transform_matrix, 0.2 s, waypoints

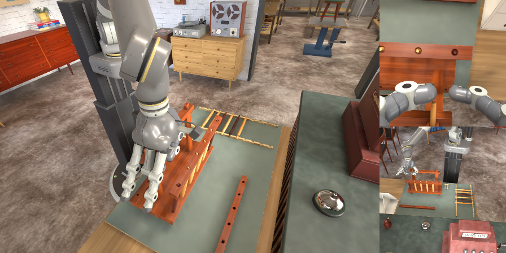R 602 -352 1099, 0 0 -100, 13 -99 0, 15, tips 0 -20 158, 30 122 159, 0 18 160, -30 122 159. Base. Camera 856 -586 1500, -45 63 -64, 83 55 -5
matrix: 0.992 0.128 0.004 0.602 0.128 -0.992 -0.002 -0.352 0.003 0.002 -1.000 1.099; gripper: 0.015; thumb: 0.000 -0.020 0.158; index: 0.030 0.122 0.159; middle: 0.000 0.018 0.160; ring: -0.030 0.122 0.159
base: 0.000 0.000 0.000

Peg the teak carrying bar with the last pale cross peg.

matrix: 0.992 0.128 0.007 0.600 0.128 -0.992 -0.003 -0.359 0.007 0.004 -1.000 1.094; index: 0.030 0.126 0.156; middle: 0.000 0.017 0.160; ring: -0.030 0.126 0.155
